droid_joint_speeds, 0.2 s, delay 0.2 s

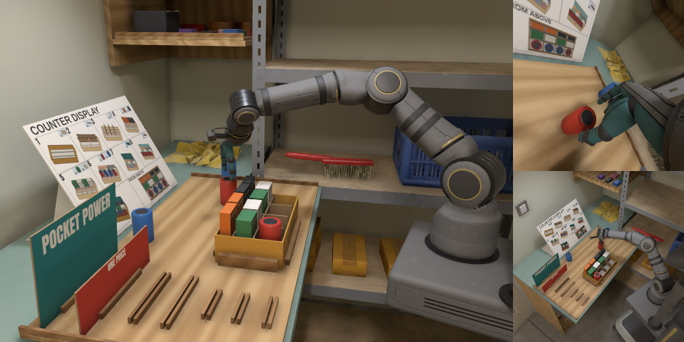R joints 14 47 48 69 -72 71 85, 627 54 99, 0 0 -100, 73 -69 0, 41, tips 12 3 104, 12 75 105, 6 37 62. Torso joints 443. Base. Camera 48 958 461, 46 -83 -32, -88 -48 1

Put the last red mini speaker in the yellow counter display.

[-0.03, 0.06, -0.07, 0.06, -0.05, -0.10, 0.10, 0.59, 0.000, 0.005, 0.000, 0.000, -0.012, 0.000, 0.000, 0.000, 0.000, 0.000, 0.000, 0.000, 0.00]
